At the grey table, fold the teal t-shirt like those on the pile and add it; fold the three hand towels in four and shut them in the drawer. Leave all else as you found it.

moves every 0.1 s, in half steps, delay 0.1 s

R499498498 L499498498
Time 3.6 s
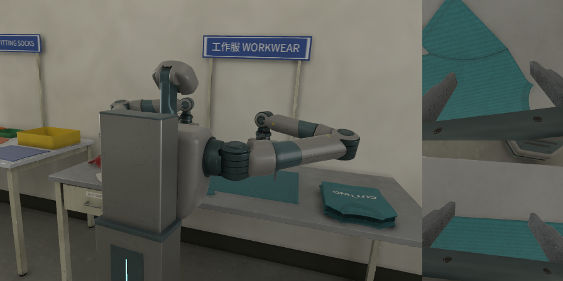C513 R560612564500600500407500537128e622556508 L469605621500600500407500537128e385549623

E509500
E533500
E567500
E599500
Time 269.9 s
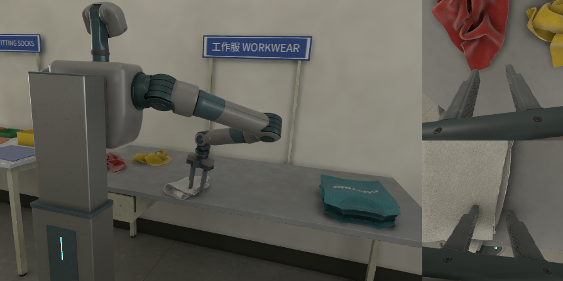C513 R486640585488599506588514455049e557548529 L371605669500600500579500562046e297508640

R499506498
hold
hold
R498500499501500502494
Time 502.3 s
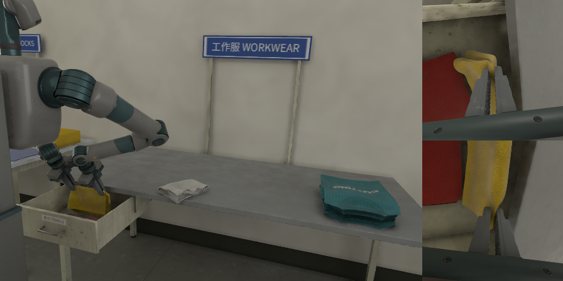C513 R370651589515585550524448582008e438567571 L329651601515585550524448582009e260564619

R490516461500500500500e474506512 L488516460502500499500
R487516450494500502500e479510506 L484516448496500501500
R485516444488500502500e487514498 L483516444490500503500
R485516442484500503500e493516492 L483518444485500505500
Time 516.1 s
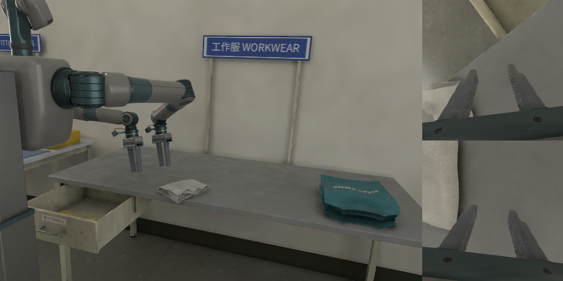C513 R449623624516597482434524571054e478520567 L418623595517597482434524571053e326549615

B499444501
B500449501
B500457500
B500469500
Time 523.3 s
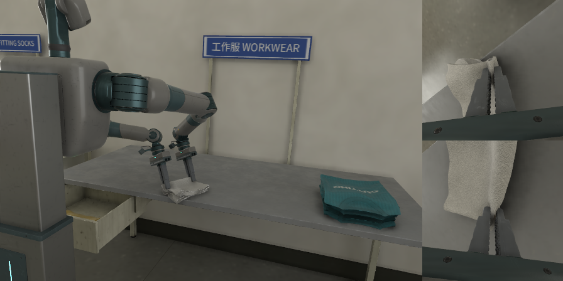C513 R482637611528591470439541567009e495529565 L452637583528591470439541567008e349562603

R502446491514504513500e551454468 L499448496514502513500e533446513
R498440494517506514500 L495442497516506512500
R496436495517508514500 L490436501516508512500
R493428496517510514500 L485428505517512514500
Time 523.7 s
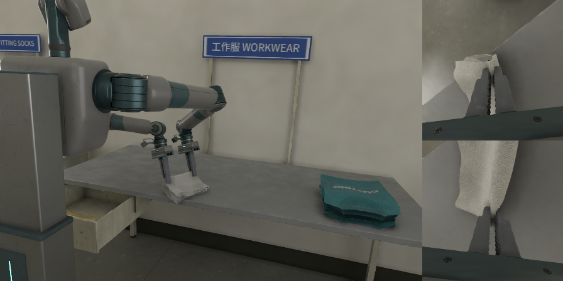C513 R483628610522595477438531572009e505521558 L452628583521595477438531572007e353553605

R491422497516512512500 L481422508517512514500
R488422495516514512500 L476420511519514513500
R486424494519516513500 L472424512519514513500
R485436490518518511500 L469436513518518511500
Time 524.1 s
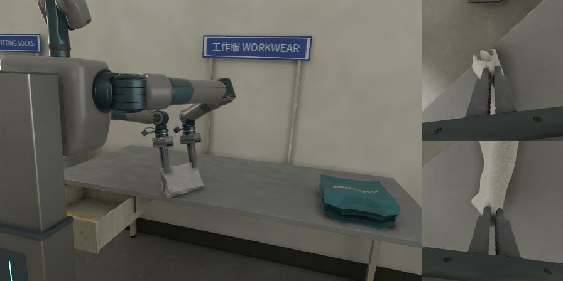C513 R481615609513598485441520578009e513513551 L449615584513598486441519579007e357542608

R482448489516520512500 L464450513516520512500
R473460485511522509500 L454462514511522509500
R461468482508526506500 L442470515508524506500e470464517
R446474480507528504500e503484495 L429474513507528504500
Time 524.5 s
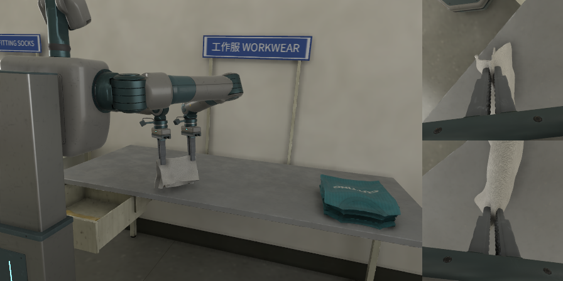C513 R478607607506600493450509586009e518509545 L443607587506600493450509586007e355534610

R433476478507530504500e493484506 L416476512507530504500
R422478475506530505500 L407478511506530505500
R417480472506530505500 L401480511506528505500
R414484471506530505500 L399484511506528505500
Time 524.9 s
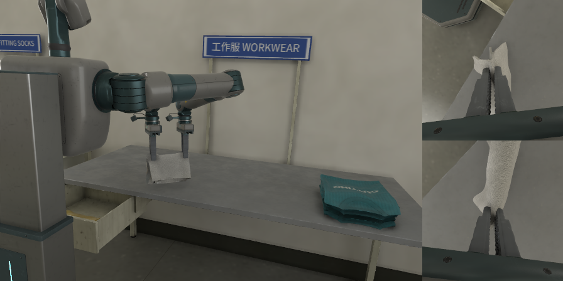C513 R469604604504600496463506593009e517507545 L431603589504600496463505593007e347530613

R414486469506528505500 L401488511506528505500
R416490469505528503500 L407490511506528505500
R420490469505528503500 L411490510506528505500
R424492470505530503500 L419492509505528503500
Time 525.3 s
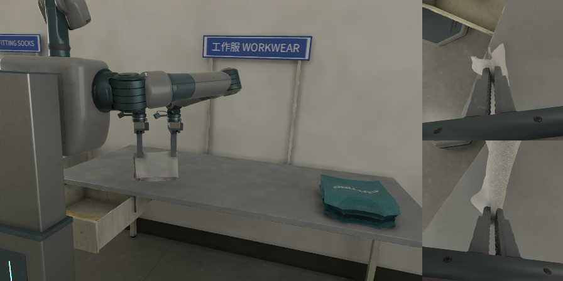C513 R453601599501600499480502598009e514505549 L413601591501600499481501598007e330527616

R429492471505530503500e476492524 L423494508502530501500
R431494470504530501500 L429494506502528501500
R435494469504528499500 L433494505502528501500
R437496469502526499500 L437494506504526501500
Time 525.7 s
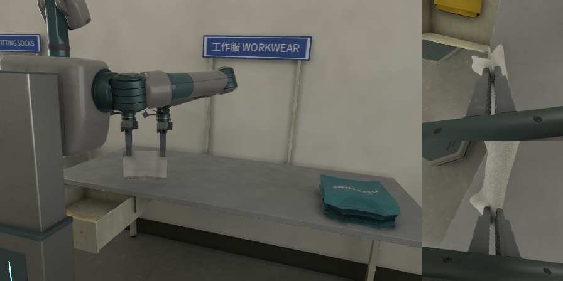C513 R441600594500600502497498600009e509504553 L400600593500600501497499600007e318525617

R439496470502526501500 L441496505504526501500
R441496471502526501500 L445496504502524501500
R446496472502524501500 L449496505502522501500
R448496474502522499500 L453496503502520499500
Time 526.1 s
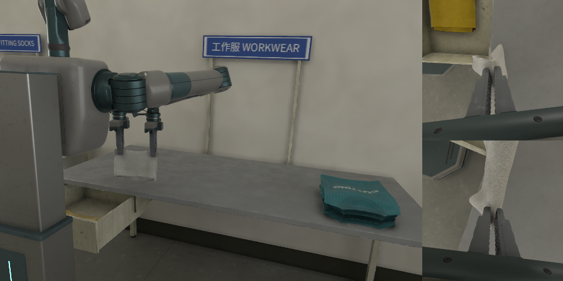C513 R431600589501600503512497599009e504504558 L390600594501600503512497599007e308524616

R453498476502520499500 L457498504502520499500e450492494
R456498478502518499500 L461498503502518499500e457490494
R461498480502516501500 L467498501502516501500
R467498481502514501500 L473498500502514501500
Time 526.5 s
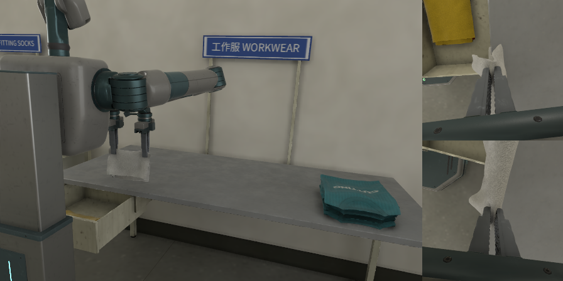C513 R423600586501600504523496597009e498504562 L383600595501600504523495597007e301522615

R475496485502512501500 L477498499
R485498490 L485498498500508500500
L493498498500504500500
hold
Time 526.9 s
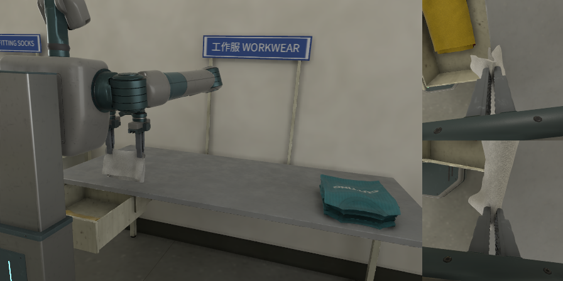C513 R419599583501600505528495596009e496504564 L379600595501600505528495596007e297522614

hold
hold
hold
hold
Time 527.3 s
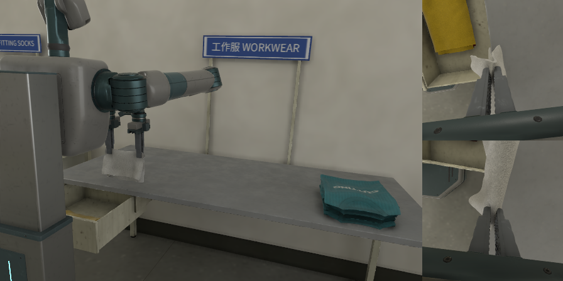C513 R419600583501600505528495596009e496504564 L379600595501600505528495596007e297522614

R501498498 L501498496
hold
hold
L501498498
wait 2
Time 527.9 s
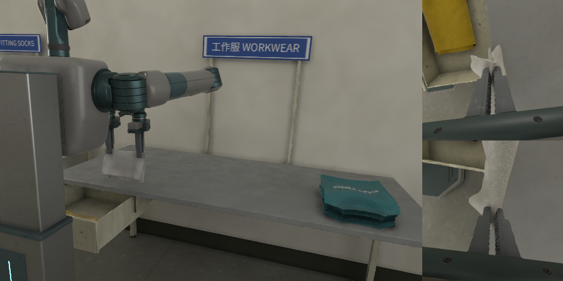C513 R419600583501600505528495596009e496504564 L379600595501600505528495596007e298522614

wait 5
B500503500
B500513500
B500528500
R491498498499502498500 B500541499
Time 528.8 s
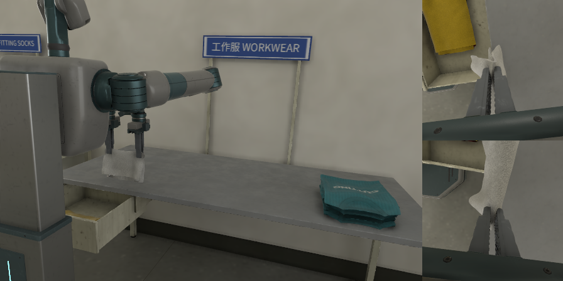C513 R417600584500600505528495596009e491504565 L377599596501600505528495596007e292522616

B500551499
B500557500
B500560500
B500558500
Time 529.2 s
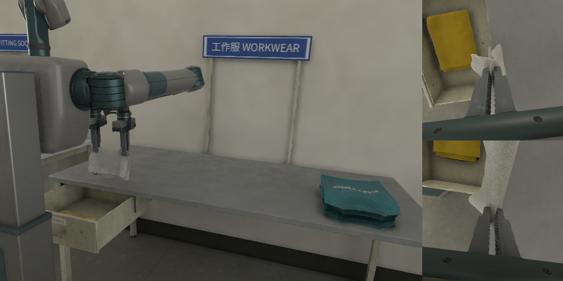C513 R393600591501600504528495596009e468504572 L354600602501600505528495596007e269522623

B501552499
B501542499
B500531500
B500517501
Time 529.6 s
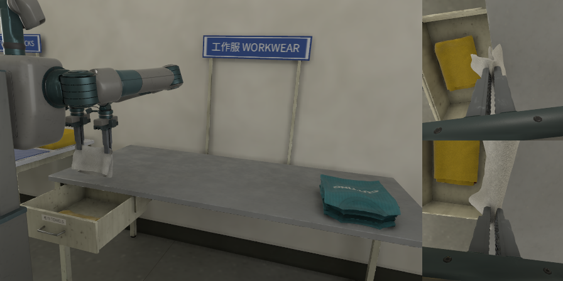C513 R373600597502600504529495596009e450504577 L334600609502600505529495596007e252522628

hold
R507498496
hold
hold
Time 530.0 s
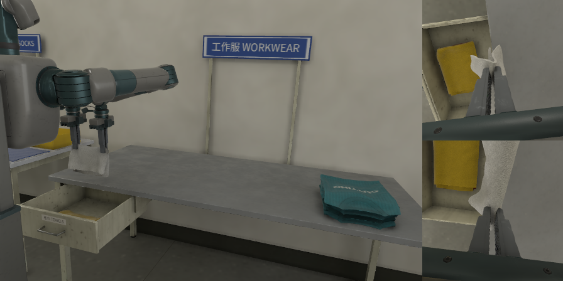C513 R372600597501600505529495596009e449504578 L332599609501600505529495596007e251522629

hold
hold
hold
hold
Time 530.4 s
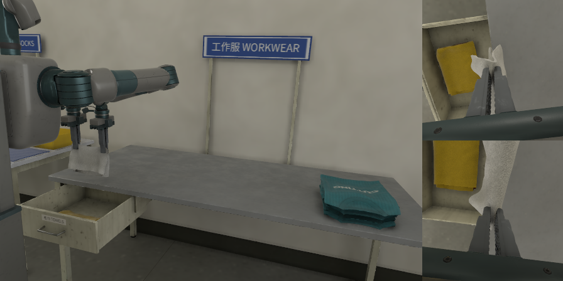C513 R371600598501600504528495596009e448504578 L331600609501600505528495596007e250522629

hold
hold
hold
hold
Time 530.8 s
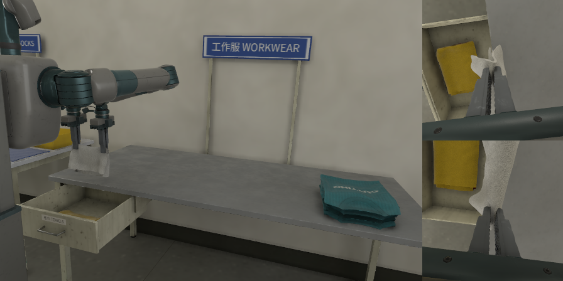C513 R371600597501600505529495596009e449504578 L332600609501600505529495596007e250522629

R498502488 L499502490
R498508480498502501500 L498508480498500501500
R497514468496502501500 L495514468494500502500
R495518462494502502500 L494518460494502502500
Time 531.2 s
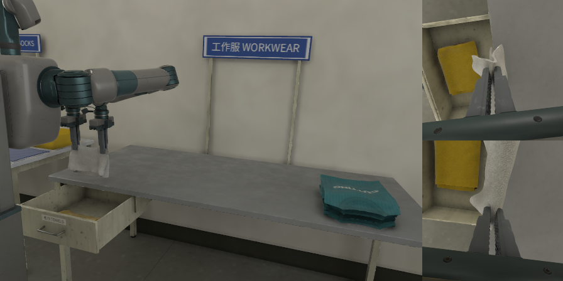C513 R371601595501600504529496596009e449505578 L331601607501600504528496596007e251523629

R493522454492502502500 L493522454492502502500
R491526448490500503500 L491524448492502502500
R489530443490500503500 L489528443490500503500
R486532439490502503500 L486532439490500503500
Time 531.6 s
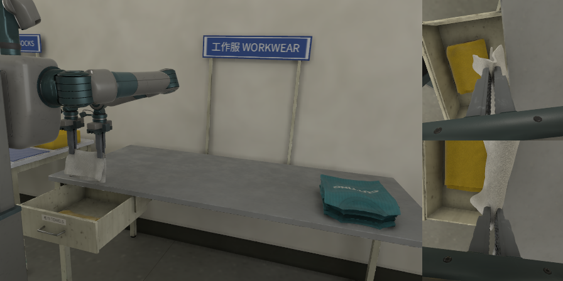C513 R369605587500600499528501596009e449510578 L330605599500600499529501596007e252527629

R483536436490502503500e492536507 L483536436490500503500
R483538434492502502500e492536509 L482538432492502502500
R479540431492500502500e488542508 L479540431492500502500e506526498
R479542431493500504500e488548508 L479542431492500502500e508544491
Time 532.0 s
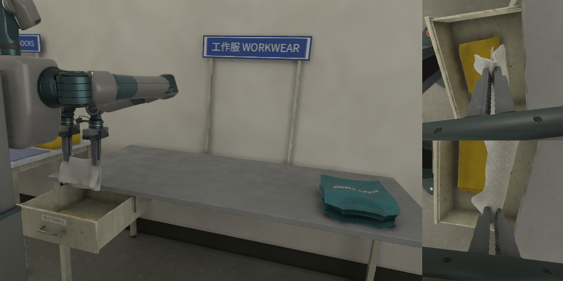C513 R367612576499600495529505596009e447516580 L327612588499600495529506596007e253534628

R479546431492500502500 L480546433492500502500e505552490
R481548435492502502500 L481548435e505556488
R482550441 L483550442494500502500
R485552448 L485550448
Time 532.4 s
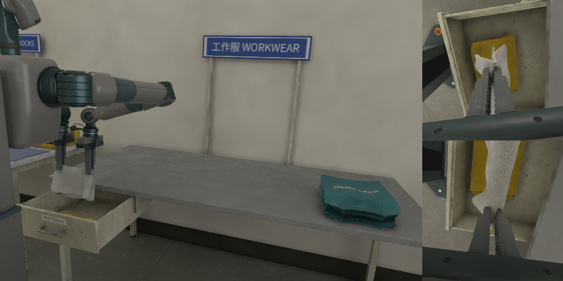C513 R363620565497600491529509595009e444525581 L324620577498600491528509595007e254542626

R487554456 L486554454498500501500
R489554462500500500500 L489554462502502499500
R490554465502500499500 L490556465
R491554469 L491554471
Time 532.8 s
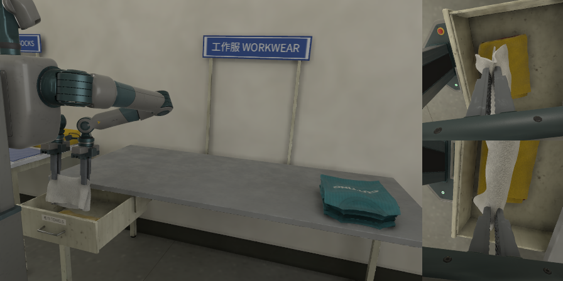C513 R361630559498600491529509595009e441536581 L322630571497600492529509595007e255551624

R493550475502500501500 L493550475502500499500
R494546481e491540492 L494544481
R497538484502500499500 L495538485502500499500
R498532486 L496532487
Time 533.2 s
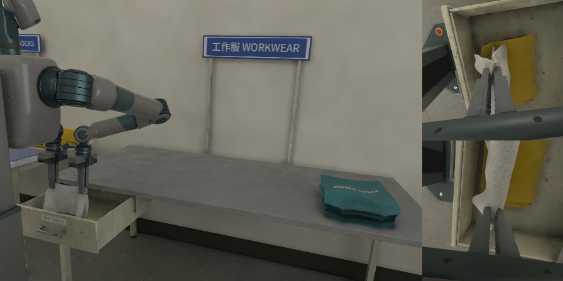C513 R360638555498600493528508596009e439544580 L321638567498600493529508596007e255559621

hold
R498508494 L498508494
hold
hold
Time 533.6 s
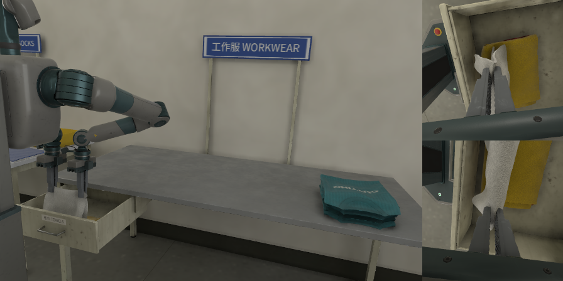C513 R360641555498600493529507596009e438547580 L321641566498600493529507596007e255561620

hold
L499498498500500500500
hold
hold
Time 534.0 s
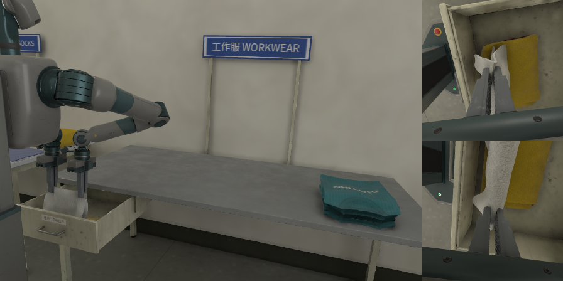C513 R360641555498600493528507596009e438547580 L321641566498600493529507596007e255561620

hold
hold
hold
R499502496496500501500 L500500494498500501500
R498504492494500502500 L500502492494500502500
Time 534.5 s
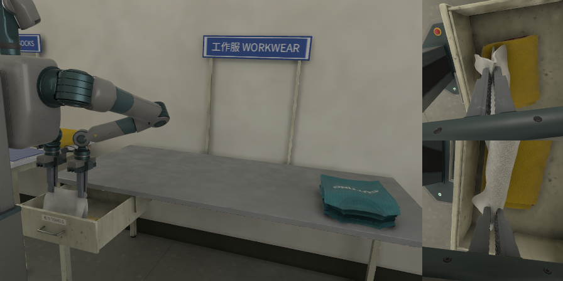C513 R360641554498600493528507596009e438547580 L320641566498600493528507596007e255561620

R497506488490502503500 L498506488490500503500
R498506486488502503500 L497508488488500503500
R498508486485500505500 L497510488487500504500
R498510488483500505500 L497510488485500505500
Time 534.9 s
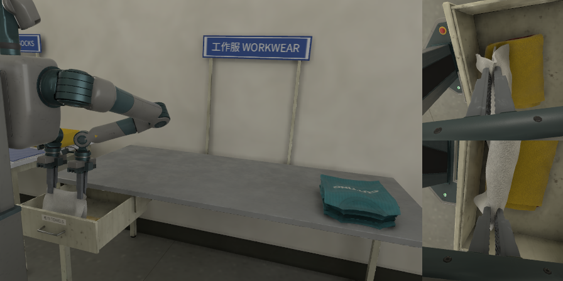C513 R359642553496599487528514595009e439547579 L320642565496599487528514595007e254561620

R499512490481500506500 L497512488481500506500
R498514492481500508500 L498514492481500506500
R501516504481500508500 L503516503481500506500
R505520517481500508500e512490497 L508518519481500506500
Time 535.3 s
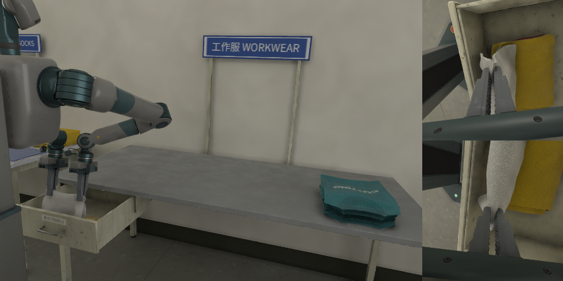C513 R359645552493597477527524593008e442548578 L320645564493597477528524593007e253561620

R509520531485502505500e508492498 L512520532485500505500
R512522540488502503500e506492498 L511520538488500503500
R513520542 L513520542
R515522544498500501500 L513522542
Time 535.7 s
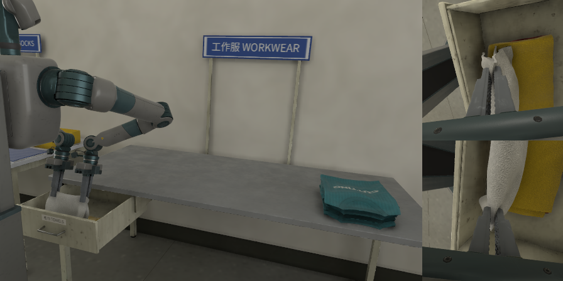C513 R361648557491595470527531591008e443546577 L322648569491595470527532591007e253560620

R514522542502500499500 L513524544502500499500
R514524542504500499500 L513524544504500499500
R513528542508500498500 L513528542508500498500
R513532542512500497500 L512530540512500497500e509502502
